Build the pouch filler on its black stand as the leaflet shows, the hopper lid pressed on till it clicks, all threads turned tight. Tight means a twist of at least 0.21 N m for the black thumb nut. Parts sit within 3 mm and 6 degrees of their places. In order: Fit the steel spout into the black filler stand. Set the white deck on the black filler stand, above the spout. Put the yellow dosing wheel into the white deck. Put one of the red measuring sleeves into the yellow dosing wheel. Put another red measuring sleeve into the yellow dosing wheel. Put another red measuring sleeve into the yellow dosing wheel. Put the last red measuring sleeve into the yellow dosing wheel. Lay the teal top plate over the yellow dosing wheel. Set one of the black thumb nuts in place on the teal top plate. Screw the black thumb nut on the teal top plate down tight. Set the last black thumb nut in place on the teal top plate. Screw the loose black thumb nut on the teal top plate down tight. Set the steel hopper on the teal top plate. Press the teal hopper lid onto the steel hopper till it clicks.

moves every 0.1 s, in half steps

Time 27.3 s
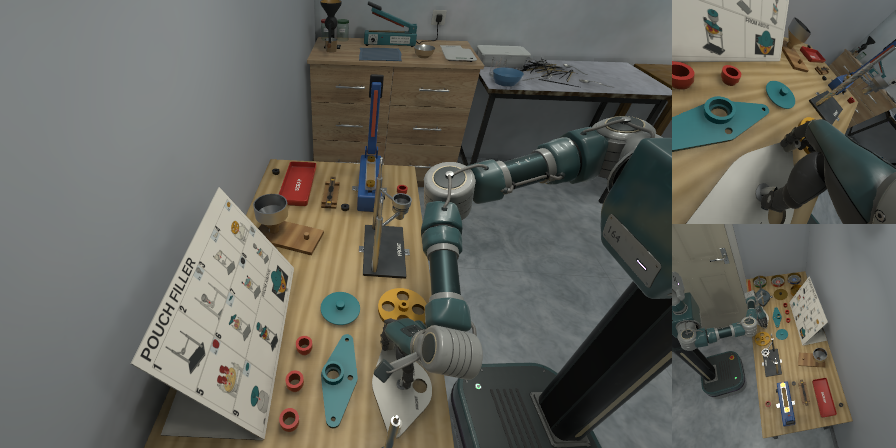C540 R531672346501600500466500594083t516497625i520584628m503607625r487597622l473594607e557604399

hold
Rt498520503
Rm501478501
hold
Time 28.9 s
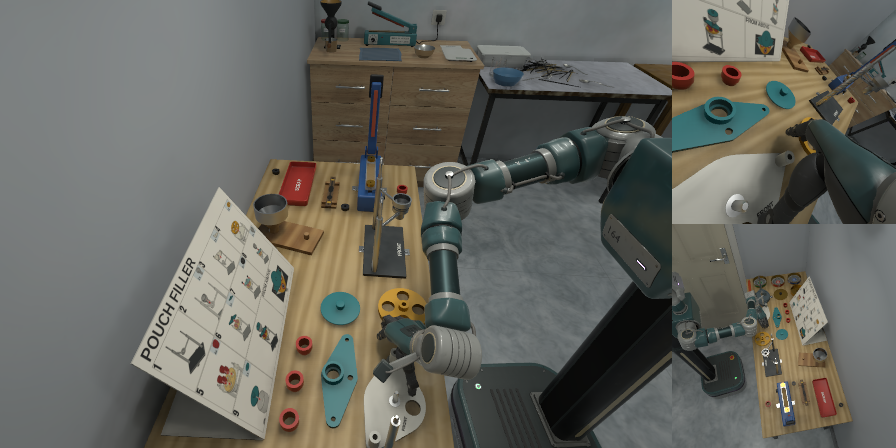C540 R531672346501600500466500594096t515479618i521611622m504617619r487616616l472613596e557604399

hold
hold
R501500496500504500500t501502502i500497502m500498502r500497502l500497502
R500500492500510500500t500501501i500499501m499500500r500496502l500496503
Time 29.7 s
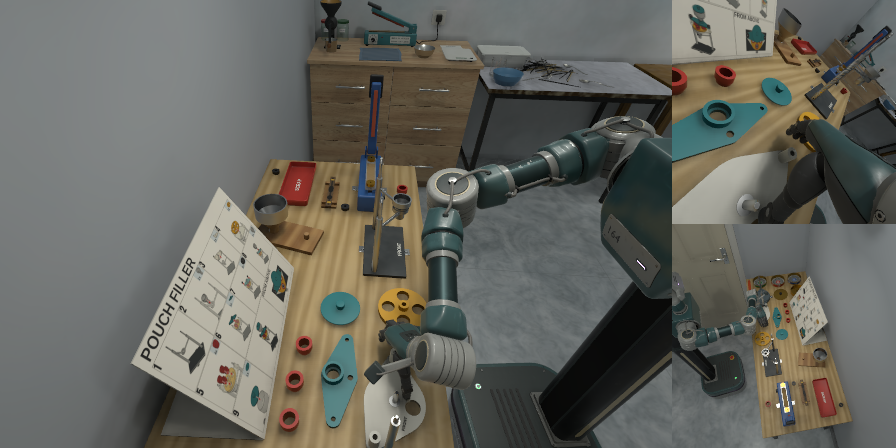C540 R530672343500600500479500598096t515485621i521610622m504612622r487612619l472609599e558606394

R495500481500524500500t500503501i500498501m500499501
R497500486500518500500t500510503i500495502m500497501
R500500490500514500500t501498499i500501499m500499500
R500498492500512502500t501494498
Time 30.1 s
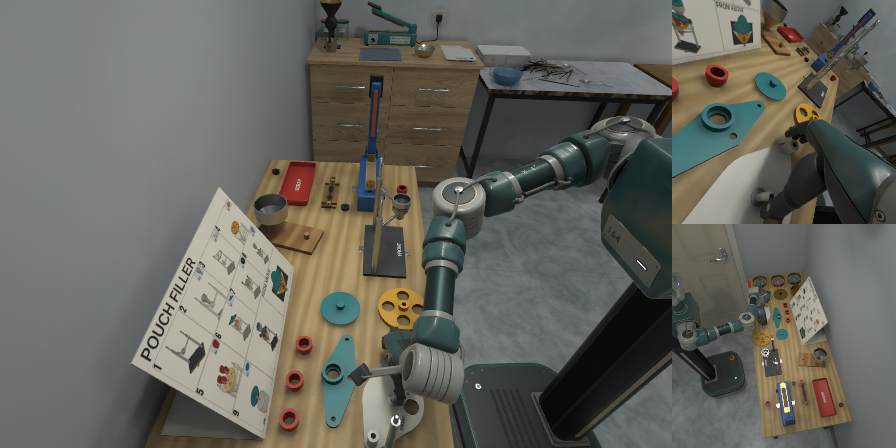C540 R529672340500600500493500600096t514490623i521606623m504610623r487612619l472609599e560606388

Rm500501500
R501500498500502500500t500497499
R502500500
hold
Rt500503501i500498501m500498501r500498501l500498502
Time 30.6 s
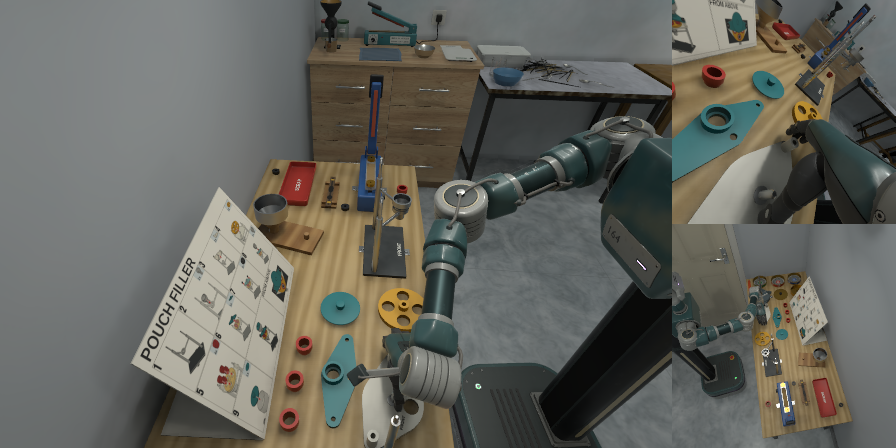C540 R529672339500600500497500600096t515483620i521611621m504611622r487612619l472609599e561607387

R500498500t500508504i500493504m500492503r500492503l500493504
R498498500t500511504i500490504m500488503r500488502l500489506
Rt500510503i500489503m500489502r500489501l500495503
Rt500502501i500501500m500498501r500497500
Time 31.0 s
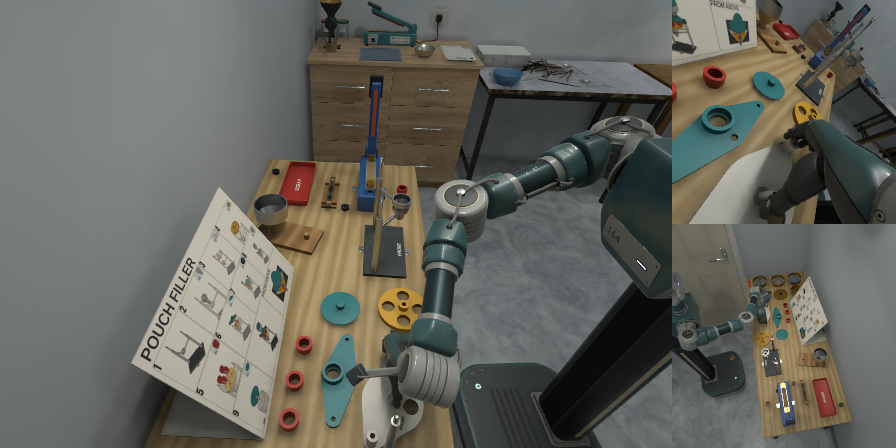C540 R528672339500600500497500600096t515490624i521600625m504604625r488600621l472597606e561606387

Rt500510502i500500501m500495501
Rt500520503i500494501m501492501
Rt500524503i500490502m501490501
Rt500522503i500490502m501482500r500499500l500499500
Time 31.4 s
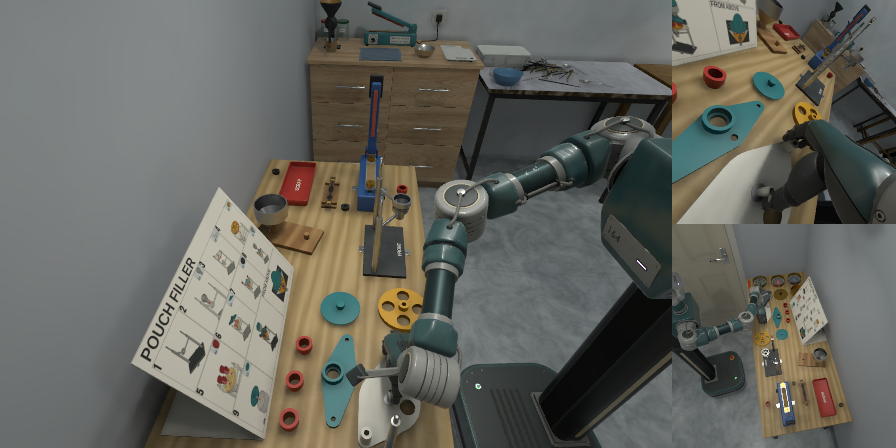C540 R528672339500600500496500600079t515504626i521596626m504601626r487601621l472600604e561606387

Rt501519501i500490502m500488500r500496500l500497502
R502500500t501513499i500491500m500492499r500492500l500494503
Rt500506499r500492500l500495502
Rt499482498i500503498m500496500r500489501l500494502
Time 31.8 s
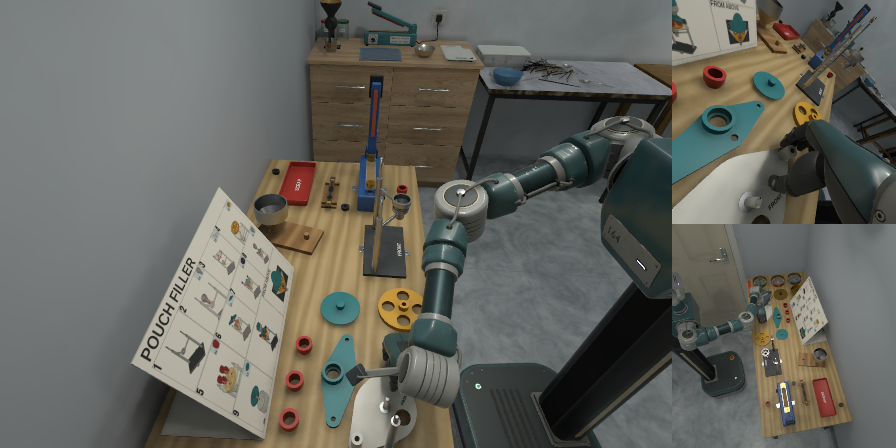C540 R528672339500600500497500600049t516522627i521585628m504589625r488595621l472596607e561607387

Rt499486498i500500498m500495500r500492500l500495501
Rt500485498i500505498m500501500r500499500l500499500
Rt500488499i500509499m500509500r500509500l500506498
Rt500489500i500510500m500511500r500510500l500507498
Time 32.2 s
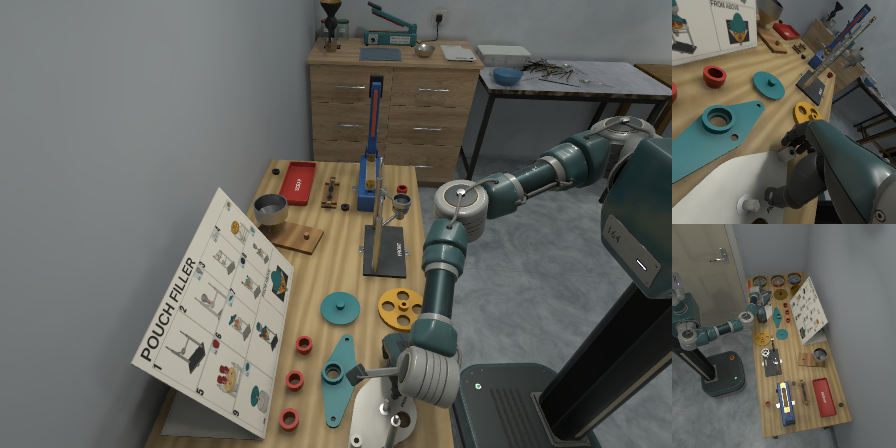C540 R528672339500600500497500600070t515504625i521590625m504589625r487590622l472592608e561607387

Rm500507500l500505498
hold
Rt500496500i500504500m500504500r500505500l500503498
Rt500491499i500506500m500510500r500510500l500507497
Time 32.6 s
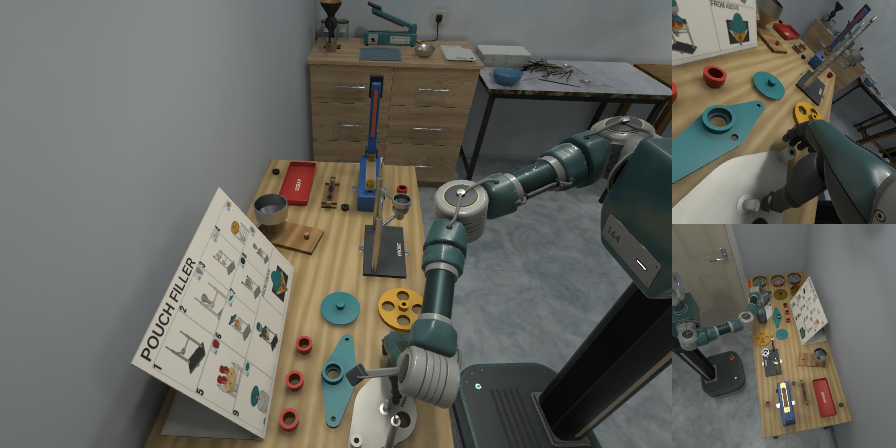C540 R528672339500600500497500600086t515496625i521597626m504597625r487598622l473595607e561607387

Rt500486495i500514495m500515497r500514497l499514492
Rt500488495i500512495m500513496r500512496l500511493
Ri500508495
hold
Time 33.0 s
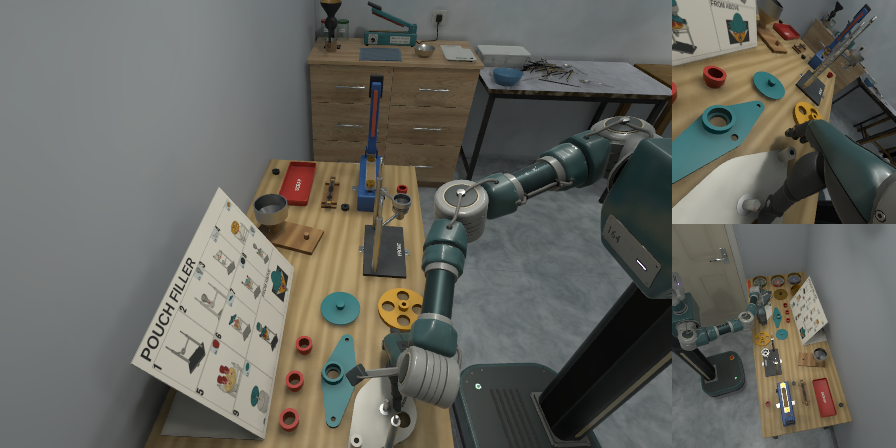C540 R528672339500600500497500600096t515482620i521610623m504613622r487613618l473605602e561607387

Rl499504497
Ri500502499
hold
hold
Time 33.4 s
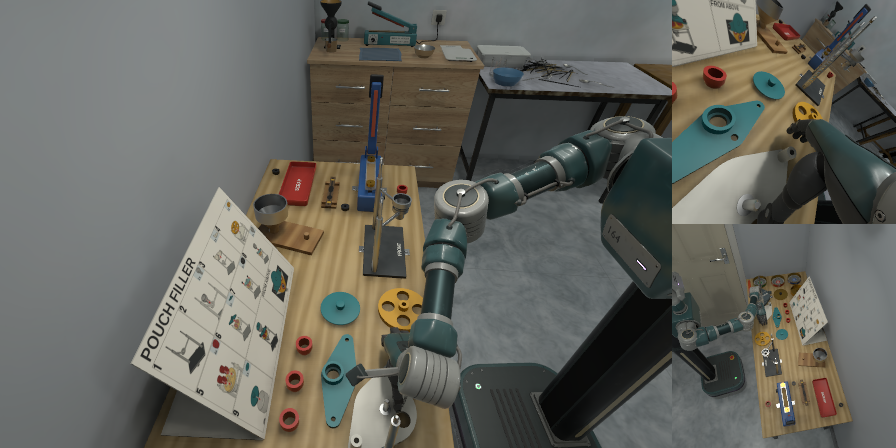C540 R528672339500600500497500600096t515481620i521613620m504613622r487614618l473605601e561607387

hold
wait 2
R500500498500504500500
R497498495500508500500
R495498489500514500500
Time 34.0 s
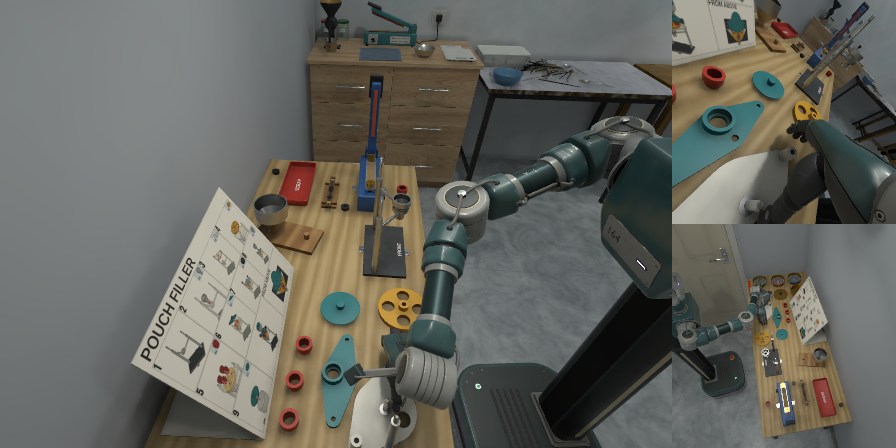C540 R528672339500600500499500600096t515481619i521613620m504613622r487614618l473605601e561607386

R493498487500516500500
R492498485500516500500
R493498489500516500500
R496498491500512500500
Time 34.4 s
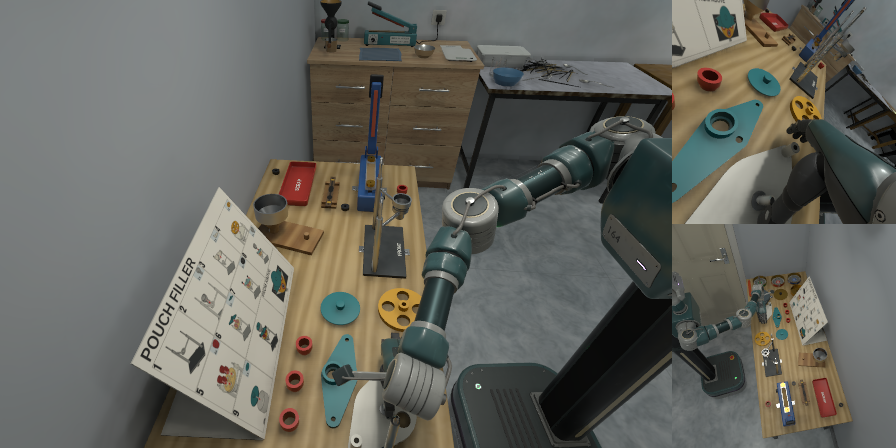C540 R526672336500600500511500599096t515481619i521613620m504613622r487614618l473605601e563606379

R499500494500508502500
hold
hold
hold
Rt500506503i500495503m500495503r500496503l499496503
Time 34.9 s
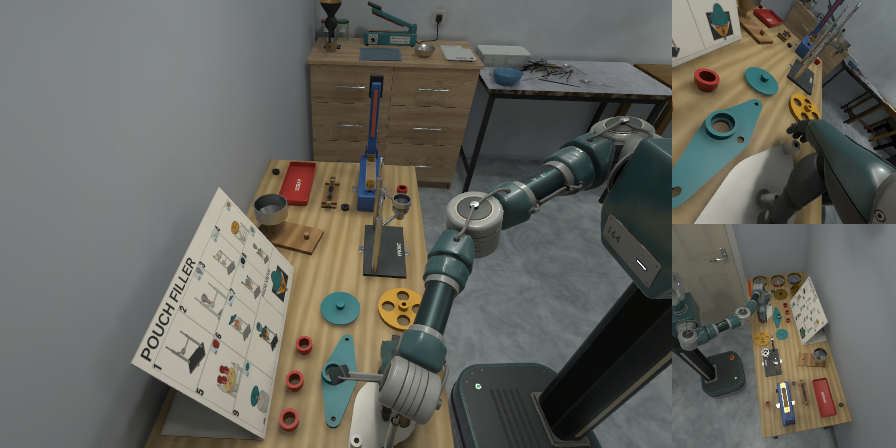C540 R525672335500600500514500599096t515481619i521613620m504613622r487614618l473605601e564607377

Rt500511505i500490505m500490504r500490504l499495503
Rt500512504i500487505m500488503r500487503
Rt500512502i500488502m500488501r500488501l500497502
Rt500501500i500502499m500502500r500498500l500501500
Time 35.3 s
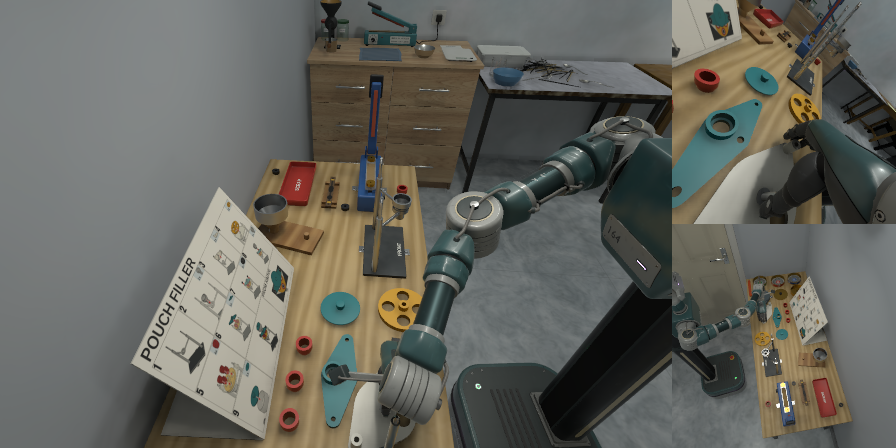C540 R525672335500600500514500599096t515491623i521599625m504604625r487600621l472600604e564607377

Rt500502501i500504499m500501500
Rt500502501
Rt500507502i500498502m500497501r500499500l500499501
Rt500510502i500494502m500492501r500494500l500495502
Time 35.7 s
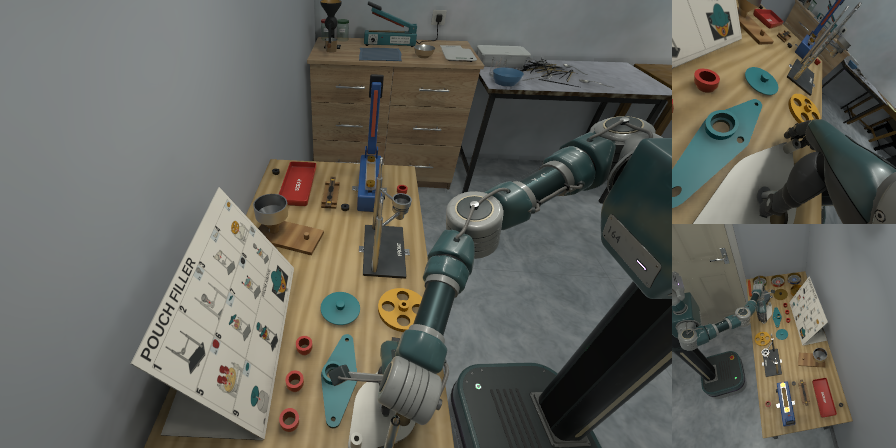C540 R525672335500600500514500599096t515492624i521603625m504607625r487602621l472601604e564606377

Ri500494502
Rt500507502m500491501
Rm500492501
Rt499507502r501500500
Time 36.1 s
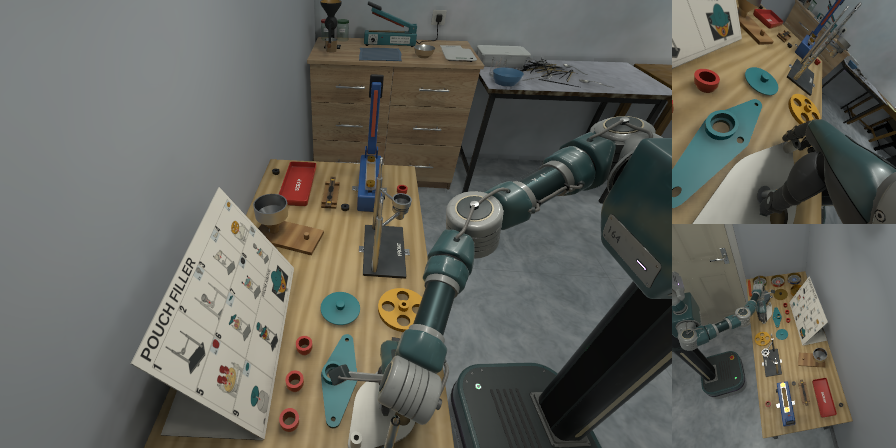C540 R525672335500600500514500599095t515492624i521598626m504607625r487597621l473593608e564606377

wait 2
Rt499511502i500499500m500490501
Rt499517503i500496501m500488501
Rt499519503i500495501m500487501
Ri500495501m500486501r500499500
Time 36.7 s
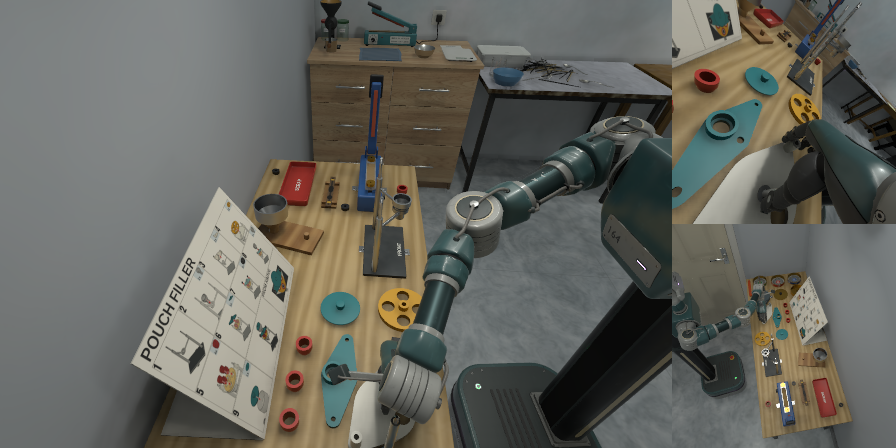C540 R525672335500600500514500599091t515495625i521594627m504608625r487597621l473593608e564606377

Rt499516502
Rt499515502m500484501
hold
hold
R502484500
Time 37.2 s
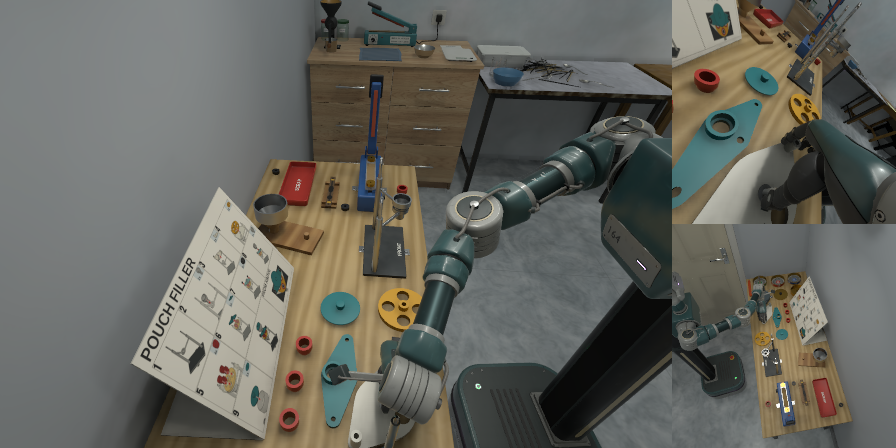C540 R525672335500600500514500599088t516497625i521591628m503608624r487597621l473593608e564606377

R502462500t498513502m501485502r501498500
R502428501498500500500e481444515
R504400509e473406523
R514384530500498500500m500482501r501500500e471384548
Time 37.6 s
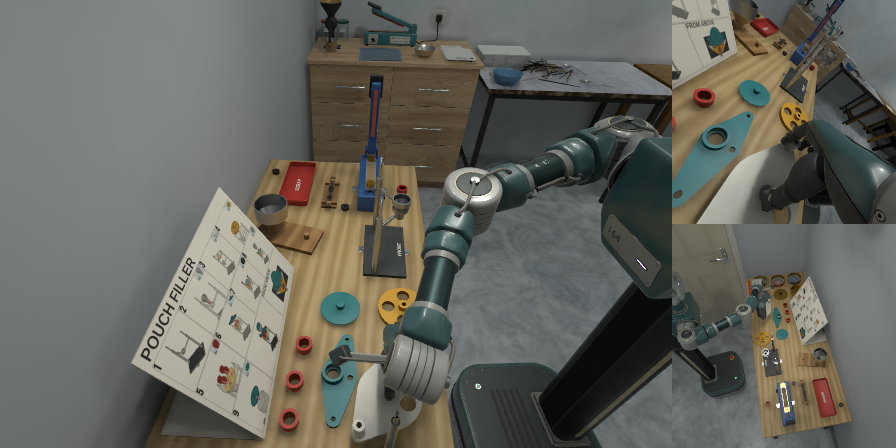C540 R526656336499600500514500599088t515496625i521591628m504609625r487596621l473593608e560596381

R526386553500494500500
R539402583500492500500
R548424601500490498500m500485502e487400614
R552436611500488498500e509372609
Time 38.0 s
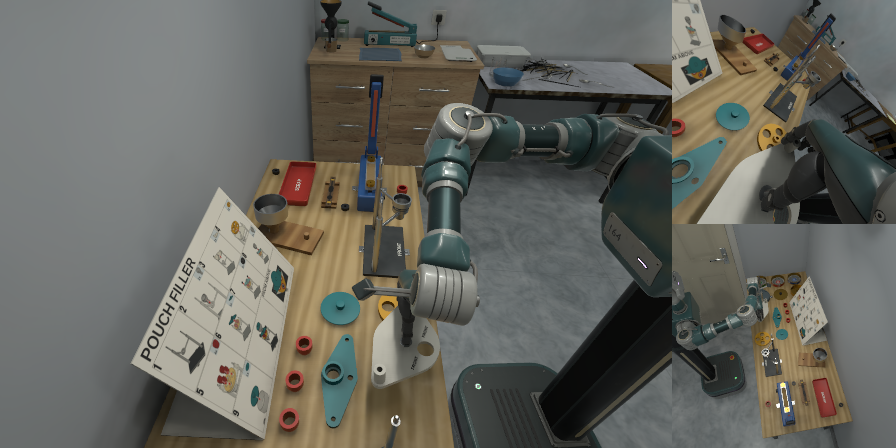C540 R534638354499600500508500600089t515496625i521591628m504609624r487596621l473593608e555574400

R555438612500488500500e529362598
R555438614500488500500t498512501m501482501e540378601
R551440615501488498500e548400601
R542440617501488498500e555418606
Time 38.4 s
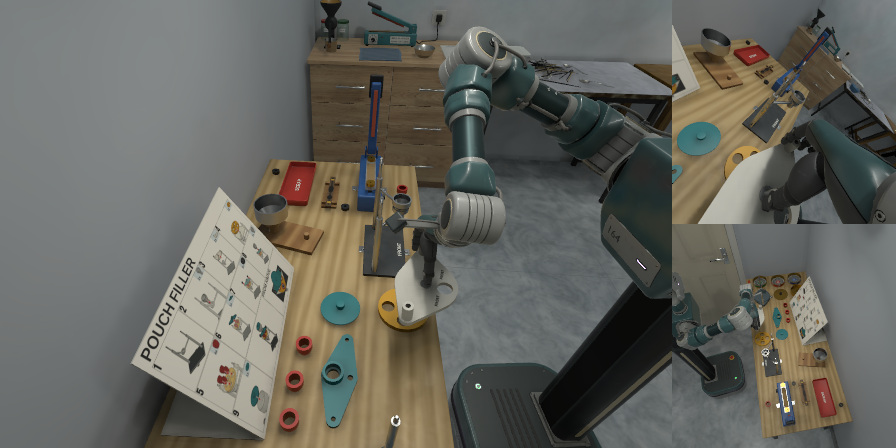C540 R544626378499600500499500600088t514497625i521591628m505608624r488596621l473594608e563549421

R531438618501488498500e562440615
R519436619500486498500e565462622
R510434621502486500500
R498432618502486500500
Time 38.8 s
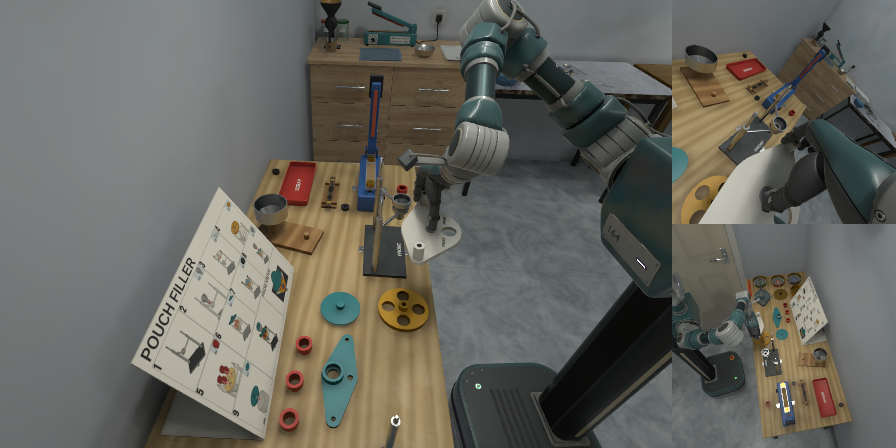C540 R548613403500600500489500599088t514496625i521591628m505608624r488596621l473594607e577540446

R488432616502486500500
R475432615502486500500
R469434615502488501500t500512502m499483502e577516584
R465438614502488501500e571520571
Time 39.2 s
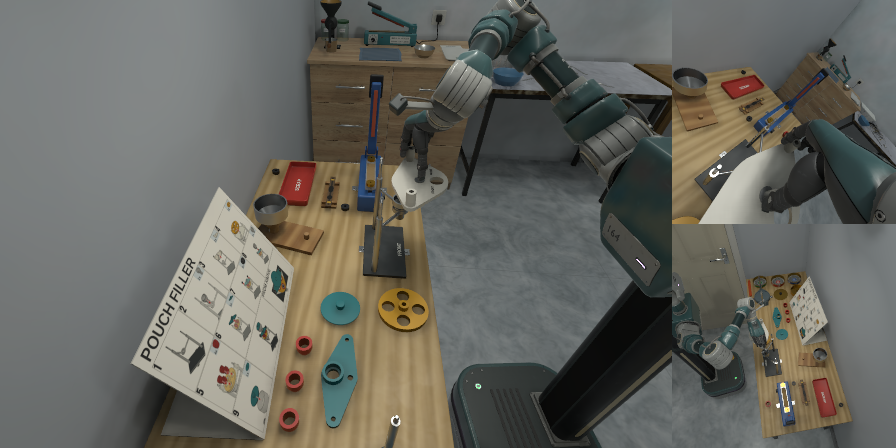C540 R542600427500600500479500598088t514496625i521591628m504607625r488596621l473594607e593542467

R466452612502488500500e561528563
R473500589502490500500e540538552
R480550561502492501500e519542536
R490562527
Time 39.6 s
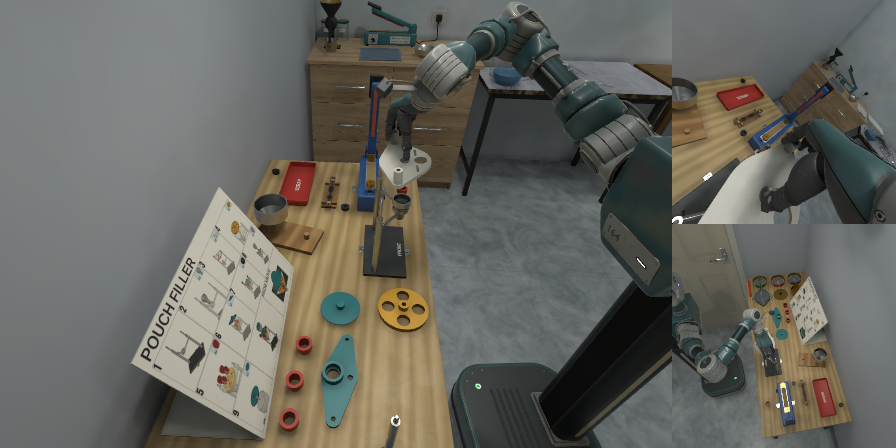C540 R537603444500600500472500596088t515496625i521591628m504607625r487596621l473594607e601548477

R498546507
R501522498
hold
hold
R503496497498500500500
